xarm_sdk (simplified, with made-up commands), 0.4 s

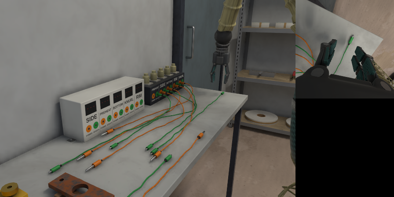R 421 -600 92, 0 -3 -100, -99 17 -1, 56. Camera 423 799 433, 26 -91 -32, -96 -28 -1
arm.set_servo_cartesian([421.2, -600.5, 92.3, -179.7, -1.6, -99.6])
arm.set_gripper_position(424)

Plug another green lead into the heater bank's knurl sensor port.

arm.set_servo_cartesian([403.4, -601.2, 66.9, -179.8, -1.8, -106.9])
